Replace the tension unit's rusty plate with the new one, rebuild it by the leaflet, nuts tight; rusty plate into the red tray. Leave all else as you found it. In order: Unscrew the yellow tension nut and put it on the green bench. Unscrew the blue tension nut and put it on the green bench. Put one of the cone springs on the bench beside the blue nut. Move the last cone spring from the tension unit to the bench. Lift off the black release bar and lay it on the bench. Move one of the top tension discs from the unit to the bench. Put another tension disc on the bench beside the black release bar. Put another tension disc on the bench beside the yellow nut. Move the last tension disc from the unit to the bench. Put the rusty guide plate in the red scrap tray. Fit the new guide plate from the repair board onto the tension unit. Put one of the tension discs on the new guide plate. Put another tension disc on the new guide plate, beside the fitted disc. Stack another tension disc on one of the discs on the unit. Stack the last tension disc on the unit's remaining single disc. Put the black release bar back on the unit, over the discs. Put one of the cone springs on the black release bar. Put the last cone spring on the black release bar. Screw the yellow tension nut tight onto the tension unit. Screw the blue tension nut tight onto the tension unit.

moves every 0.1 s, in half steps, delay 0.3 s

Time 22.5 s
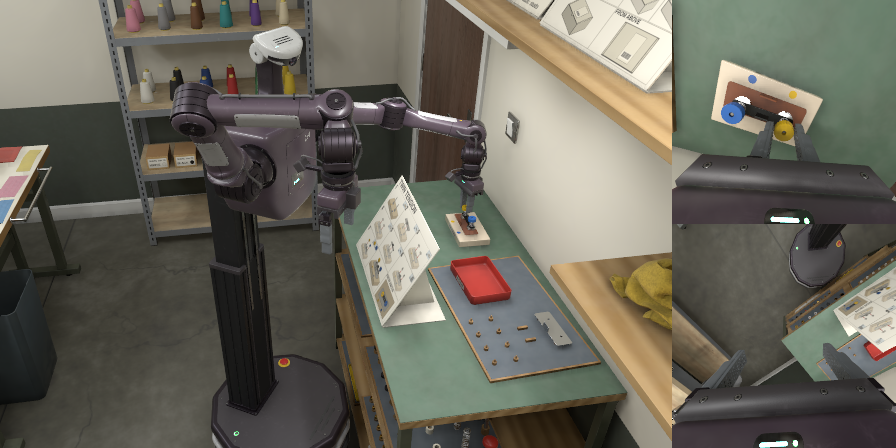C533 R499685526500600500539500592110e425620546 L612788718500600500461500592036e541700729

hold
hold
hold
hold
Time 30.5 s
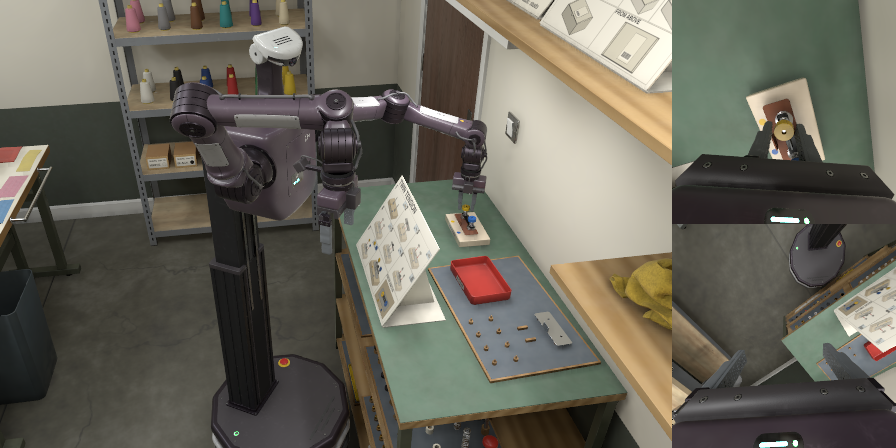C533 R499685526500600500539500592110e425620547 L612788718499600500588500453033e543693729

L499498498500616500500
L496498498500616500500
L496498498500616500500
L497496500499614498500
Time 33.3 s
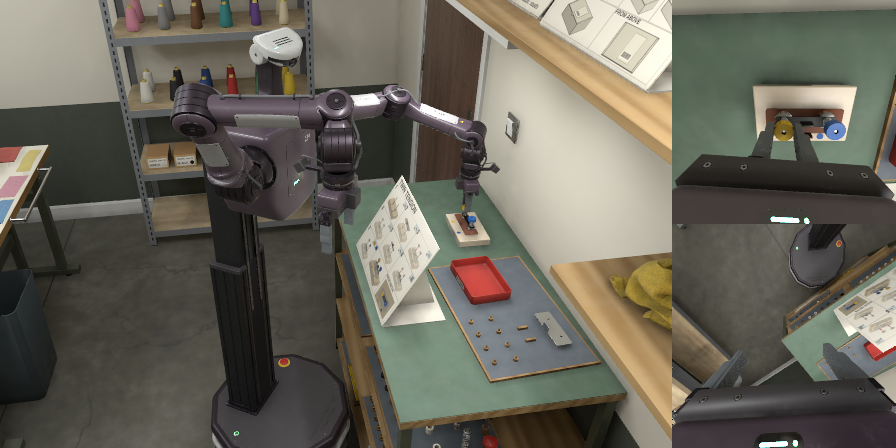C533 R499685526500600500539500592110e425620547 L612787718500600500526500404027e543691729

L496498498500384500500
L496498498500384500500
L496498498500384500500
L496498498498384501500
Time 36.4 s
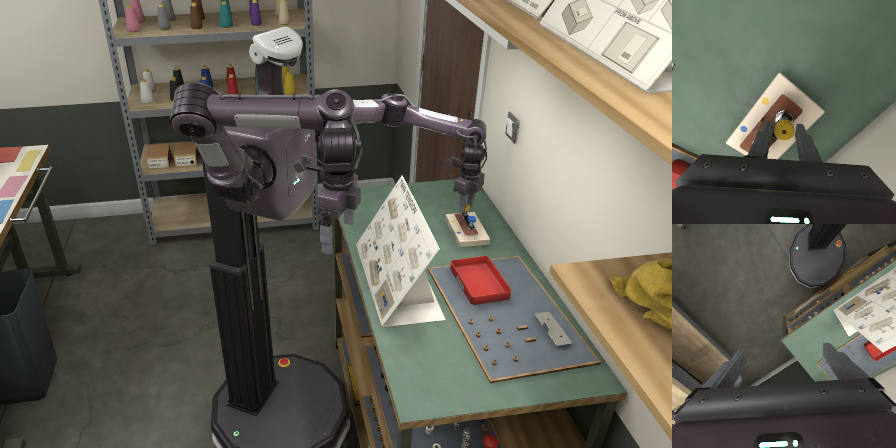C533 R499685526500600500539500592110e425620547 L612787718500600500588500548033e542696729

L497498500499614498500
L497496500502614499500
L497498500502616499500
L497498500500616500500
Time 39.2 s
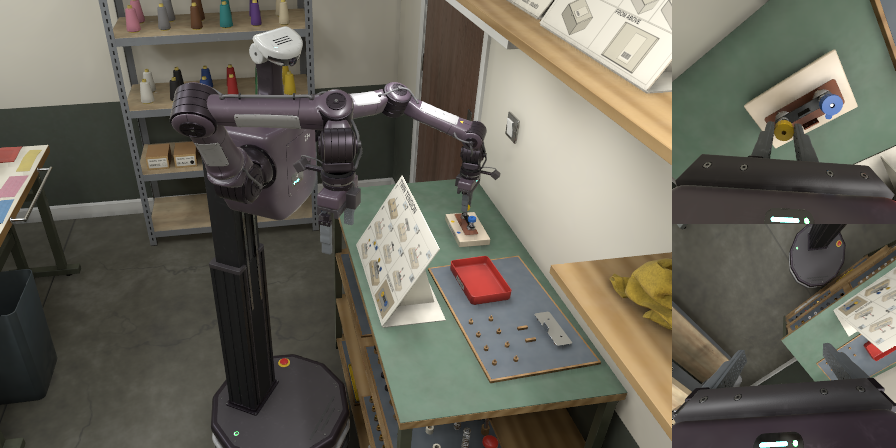C533 R499685526500600500539500592110e425620547 L612787718500600500472500404027e543689729

L496498498498384501500
L496498498500384500500
L496498498500384500500e505508493
L496498498500384500500
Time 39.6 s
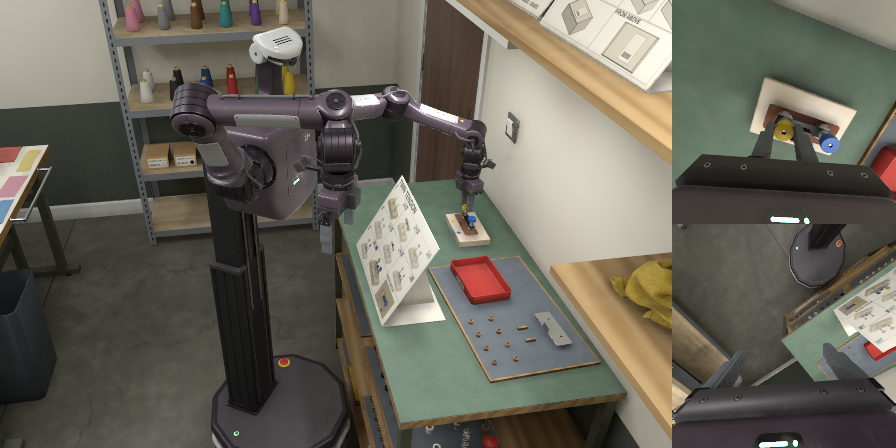C533 R499685526500600500539500592110e425620547 L612787718500600500556500417027e543692729

L496498498500384500500
L496498498500384500500
L496496498500384500500
L496496498500386500500
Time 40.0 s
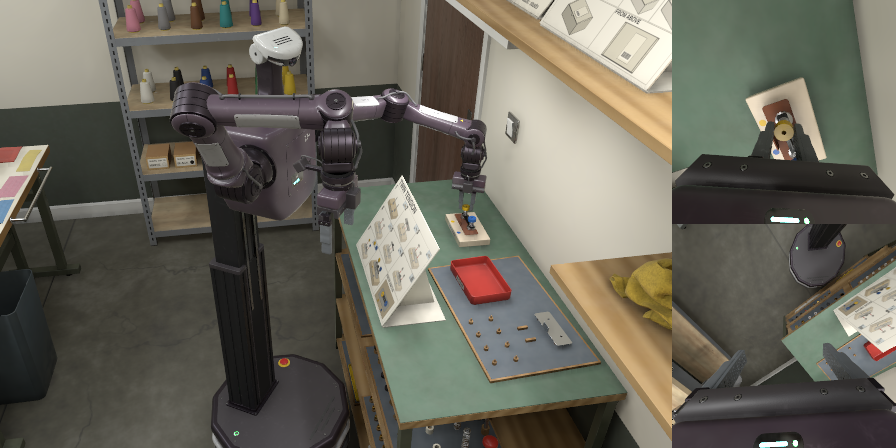C533 R499685526500600500539500592110e425620547 L612787718500600500600500491027e542694730

L496496498500386500500
L496496498500384500500
L497496497500384500500
L496498498499384498500
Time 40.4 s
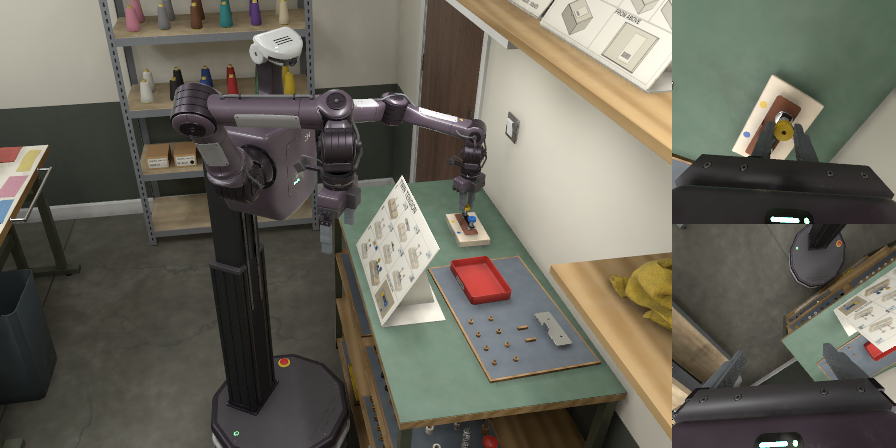C533 R499685526500600500539500592110e425620547 L612787718500600500570500571027e542697730

L497498500499384498500e503506495
L497496500500392500500
L497492497500434500500
L496490498500478500500
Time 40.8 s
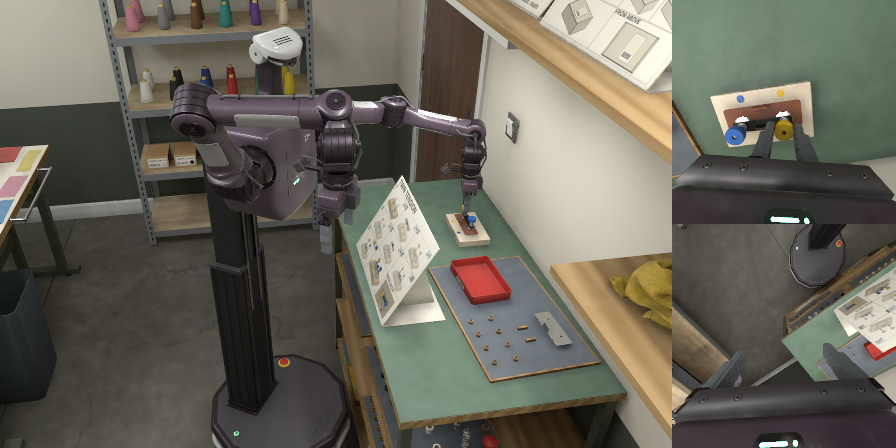C533 R498685526500600500539500592110e425620547 L612787718500600500489500599027e541699730

hold
hold
hold
L497476500
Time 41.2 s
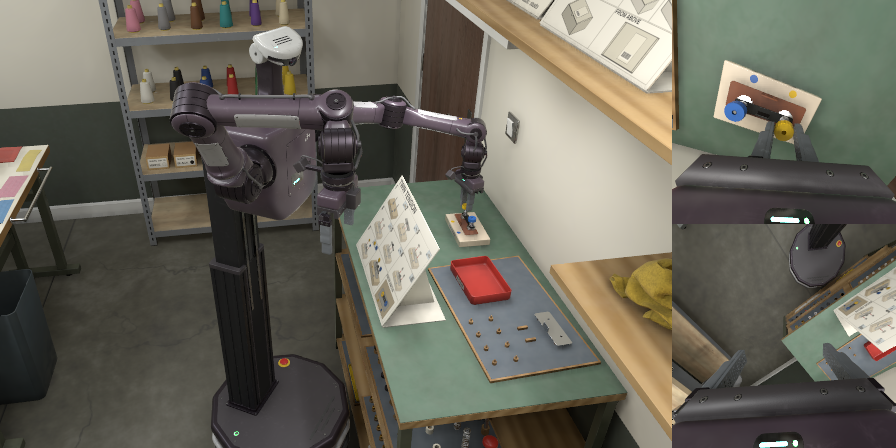C533 R499685526500600500539500592110e425620546 L612786718500600500460500592027e541700729

L497458503500506500500
L493460522500532500500
L490472546500564500500
L487484576500584500500
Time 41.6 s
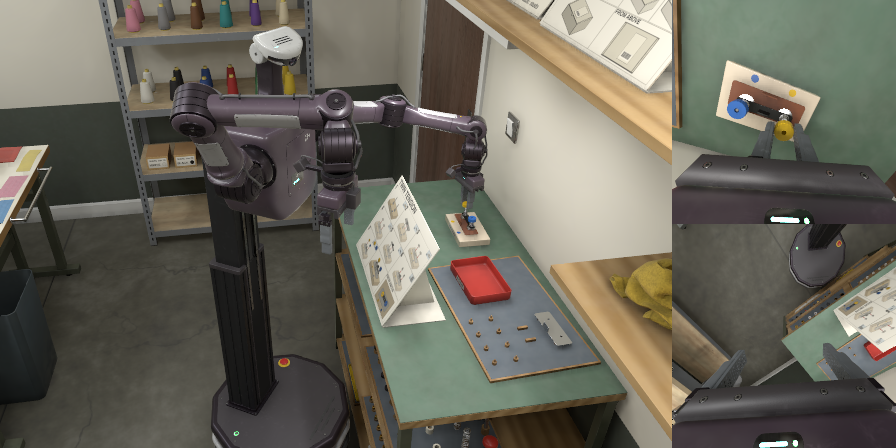C533 R499685526500600500539500592110e425620546 L612781718500600500462500593027e541698731

L485496595500594500500
L487508591500602500500
L488520574500606500500
L491544556502610499500
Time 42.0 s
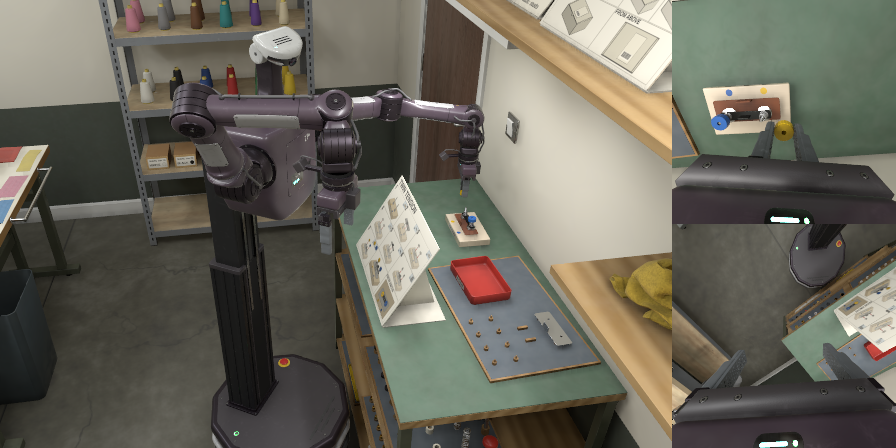C533 R498685526500600500539500592110e425620546 L610778731500600500511500599027e539695734

L493566541500610497500
L493584525502602499500
L495590512502586499500e531544435
L495572504502552499500e527544434
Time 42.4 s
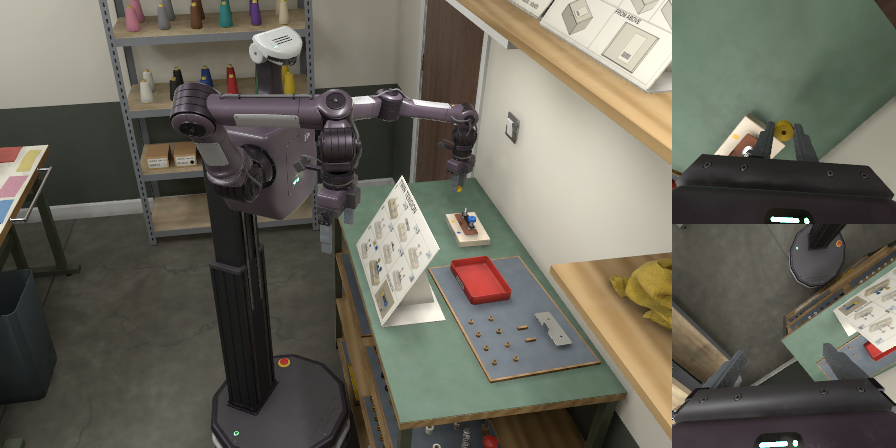C533 R499685526500600500539500592110e425620546 L608786746500600500580501560027e539695735

L500542500500518497500e516536449
L496522498e508522469
L496508498500502500510e502508487
L493502498500502500509e502504496
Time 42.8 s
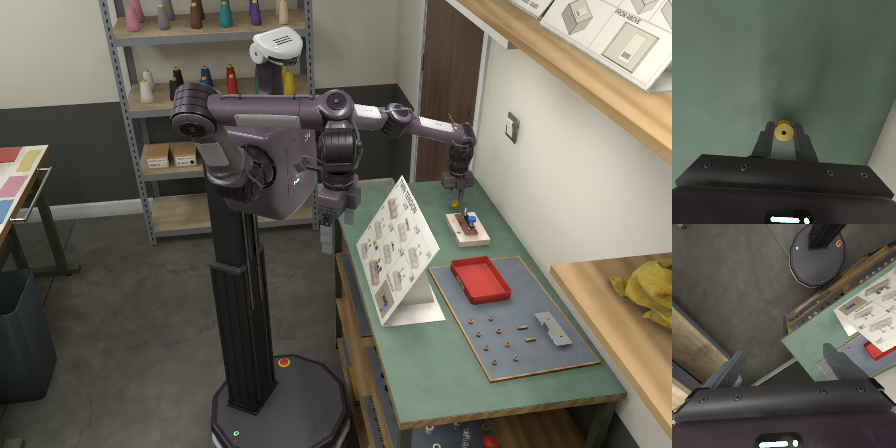C533 R499686526500600500539500592110e425620547 L608804749500600500599500512027e544706721

hold
hold
hold
hold
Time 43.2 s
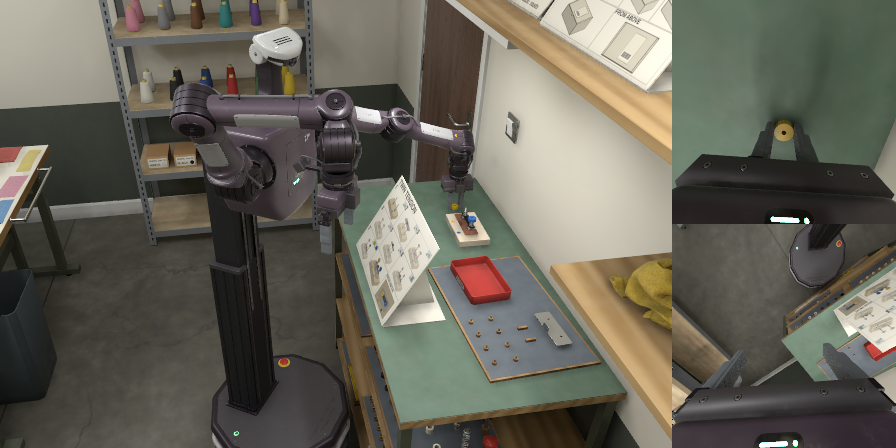C533 R498685526500600500539500592110e425620547 L608806749500600499599500511027e545707720

hold
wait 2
L494480500
L493458498500506500500
L496434495500542500500
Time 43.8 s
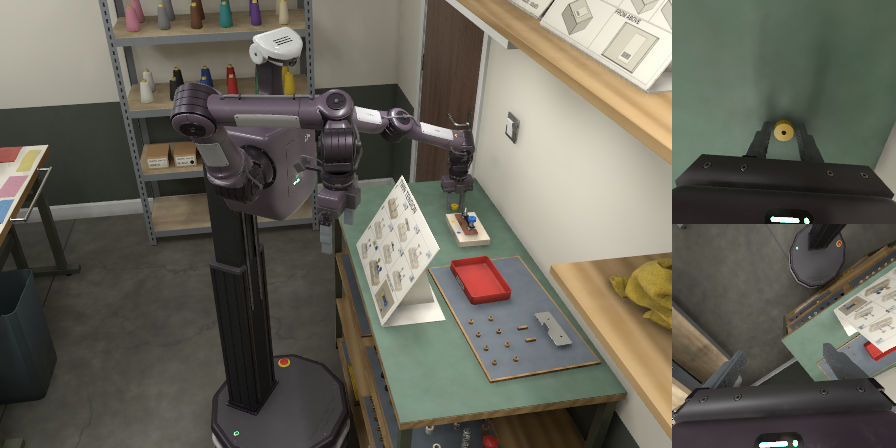C533 R499685526500600500539500592110e425620547 L608806749500600499599500511036e545707720

L495420491500582500500
L495422483500602500500
L498432473500610500500
L500448460500612500500
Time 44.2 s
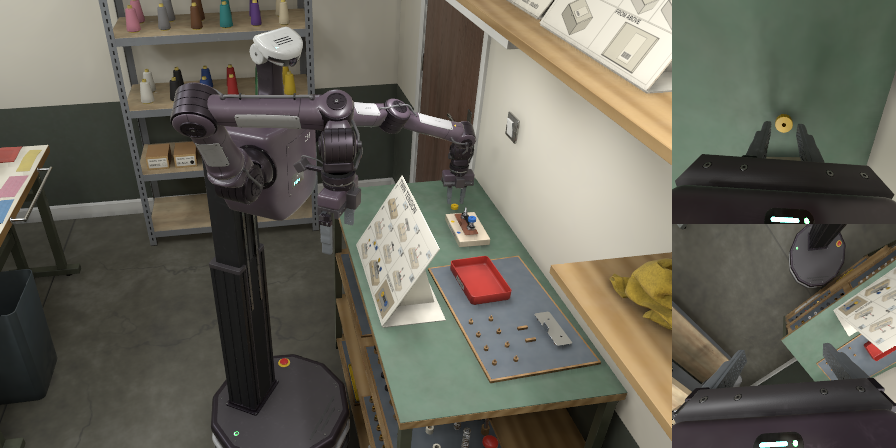C533 R499685526500600500539500592110e425620547 L609796749500600500599500489036e541696731

L502462451500610500500
L504478441500610500500
L506490428500612500500
L507496420500612500500
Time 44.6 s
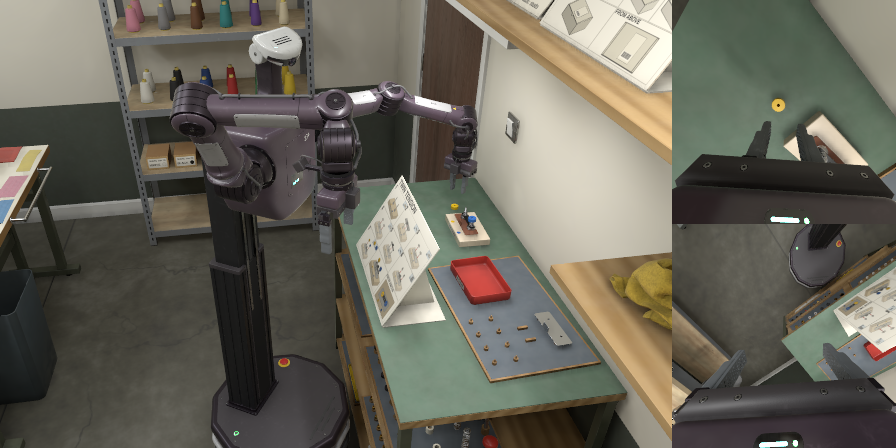C533 R498685526500600500539500592110e425620547 L609782742500600500558500419036e539688736

L507496414500610500500
L507496411500610500500e525484462
L507498411499610498500
L507498411499610498500
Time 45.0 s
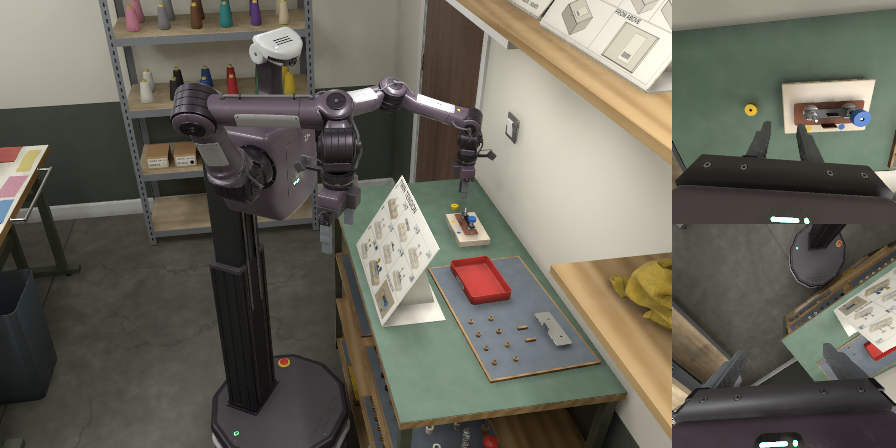C533 R499685526500600500539500592110e425620547 L611781726500600500477500403036e542685732

L507500414500606500500
L504506438500586500500
L501510467500562500500
L498506489500534500500
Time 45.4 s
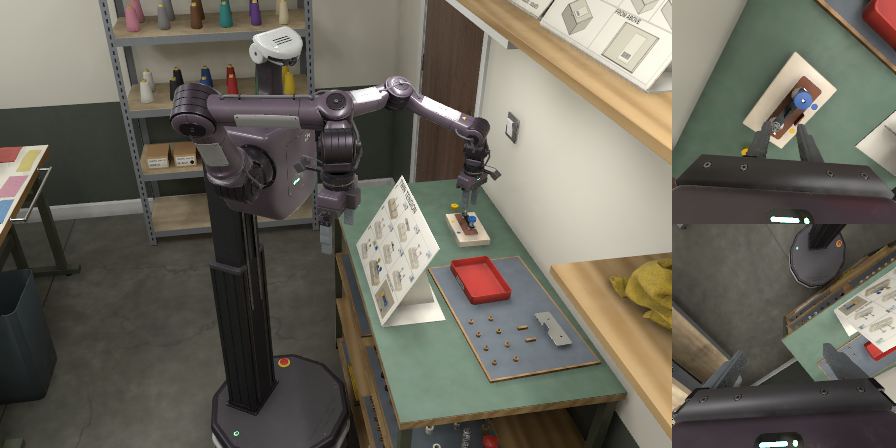C533 R499686526500600500539500592110e425620546 L613781709500600500417500444036e546682726

hold
hold
hold
L497506500500500500500
